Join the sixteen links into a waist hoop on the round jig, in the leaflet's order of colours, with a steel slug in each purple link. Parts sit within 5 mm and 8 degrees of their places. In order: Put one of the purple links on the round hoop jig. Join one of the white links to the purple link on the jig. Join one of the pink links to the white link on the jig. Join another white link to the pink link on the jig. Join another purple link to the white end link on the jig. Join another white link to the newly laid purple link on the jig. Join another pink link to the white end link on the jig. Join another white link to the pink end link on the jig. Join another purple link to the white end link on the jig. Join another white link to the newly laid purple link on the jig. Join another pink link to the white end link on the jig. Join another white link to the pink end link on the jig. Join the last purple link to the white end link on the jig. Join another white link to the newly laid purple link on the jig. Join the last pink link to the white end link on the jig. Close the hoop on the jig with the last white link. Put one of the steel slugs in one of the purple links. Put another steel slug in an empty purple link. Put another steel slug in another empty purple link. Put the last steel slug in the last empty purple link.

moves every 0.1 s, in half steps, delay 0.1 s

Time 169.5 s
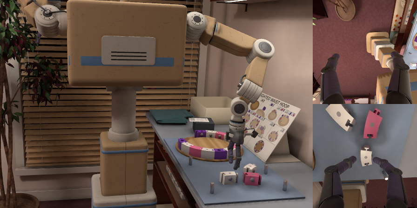C513 R584635562500600500509500400042t500470646i500529646e608527594 L388525636500600500598500521126t500575646i500426647e354454595

hold
hold
hold
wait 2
R500498500
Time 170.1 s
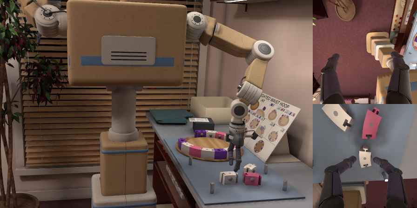C513 R585636562500600500509500400042t500470646i500529646e608528594 L388525637500600500598500521126t500575646i500426647e354454595

R500498502
hold
hold
hold
R497506496
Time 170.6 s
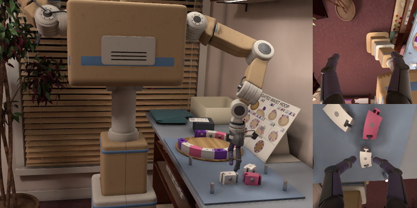C513 R585636562500600500509500400042t500470646i500529646e608528594 L388525637500600500598500521126t500575646i500426647e354454595

R497514496
R498520498
R500524498
R500526498
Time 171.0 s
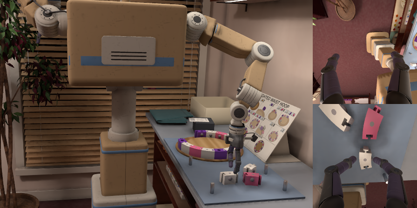C513 R584639562500600500509500400042t500470646i500529646e607530593 L388525637500600500598500521126t500575646i500426647e354454595

R500522498t500506500i500495500
R498514498t500503499i500495499
R498506498t500514496i500479494
Rt500504500i500501500
